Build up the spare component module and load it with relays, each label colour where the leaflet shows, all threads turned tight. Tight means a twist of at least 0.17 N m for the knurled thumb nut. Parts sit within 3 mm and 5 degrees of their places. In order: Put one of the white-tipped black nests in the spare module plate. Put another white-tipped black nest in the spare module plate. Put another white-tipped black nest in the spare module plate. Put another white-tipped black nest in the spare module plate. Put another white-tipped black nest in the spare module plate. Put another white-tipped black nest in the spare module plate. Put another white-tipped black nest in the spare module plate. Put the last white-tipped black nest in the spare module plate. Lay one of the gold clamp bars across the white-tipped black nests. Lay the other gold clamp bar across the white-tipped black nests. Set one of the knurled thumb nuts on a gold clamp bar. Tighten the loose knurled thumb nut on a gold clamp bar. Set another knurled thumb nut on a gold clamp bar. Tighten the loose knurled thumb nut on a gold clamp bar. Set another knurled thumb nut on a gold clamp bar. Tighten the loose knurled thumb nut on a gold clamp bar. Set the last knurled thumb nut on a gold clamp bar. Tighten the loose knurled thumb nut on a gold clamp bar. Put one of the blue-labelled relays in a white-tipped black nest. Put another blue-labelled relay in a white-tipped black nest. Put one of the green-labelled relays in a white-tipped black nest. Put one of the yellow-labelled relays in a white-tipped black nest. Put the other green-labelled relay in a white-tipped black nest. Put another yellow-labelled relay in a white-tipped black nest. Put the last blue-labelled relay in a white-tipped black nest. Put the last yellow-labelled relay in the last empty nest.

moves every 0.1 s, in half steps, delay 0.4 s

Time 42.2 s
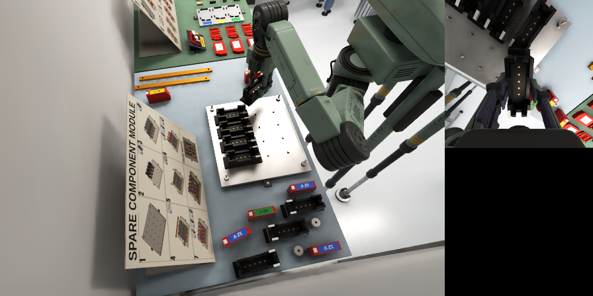C561 R526650388499600501433499574039e563618313

R515544471499522498500e558502494
R507546490501510498500e530504496
R501542498500502500500e509510497
R500536500
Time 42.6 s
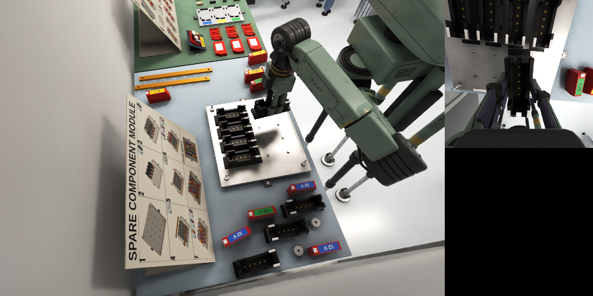C561 R536652371499600501475499597039e590618305

R500522500
hold
hold
hold
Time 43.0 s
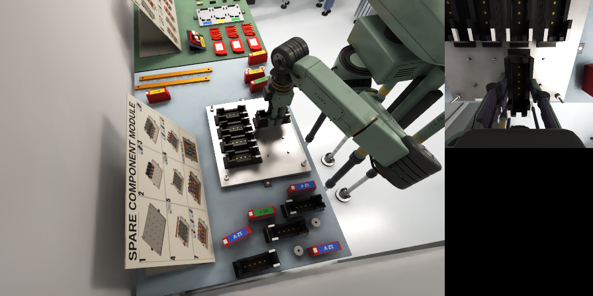C561 R537662368500600500482500598039e598620304

hold
R501504502
R501512502
R502516501498502499500
R500514500
R500514500
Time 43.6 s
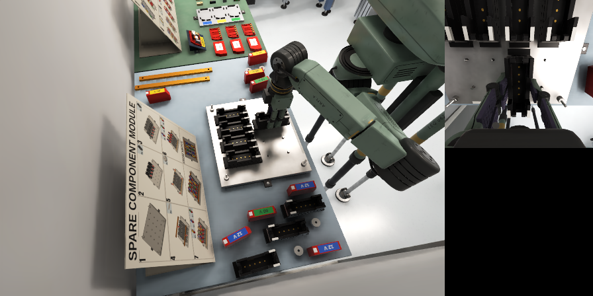C561 R537663369500600501482499598039e598622304

R500514500
R500508500
hold
hold
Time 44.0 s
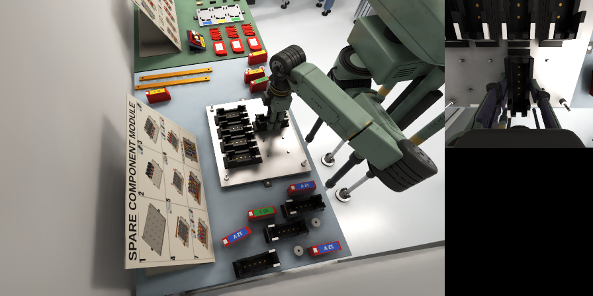C561 R537667369500600500482500598039e597623304

R500502500500500500510
R500500500500500500505
hold
hold
hold
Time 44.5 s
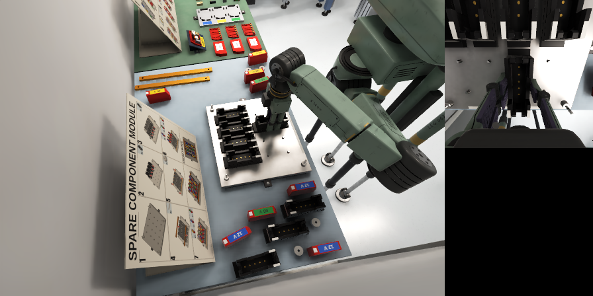C561 R537668369500600500482500598039e597624303

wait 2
R500466500
R501434496500496500540
R507428471500482500540e535468510
R513442441500464500540e566478509
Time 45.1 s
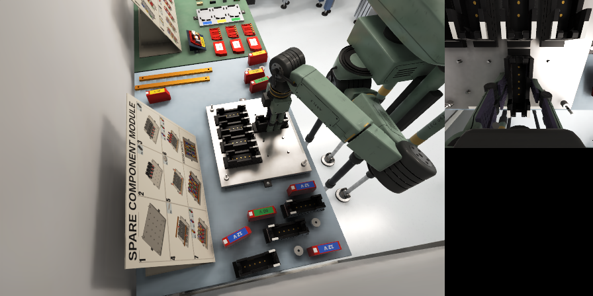C561 R537668369500600500483500598044e597624303

R520466410500446500540e593494509
R526494391500434500540e620484523
R529508381500426500540e621480534
R528508383498426499540e595488532
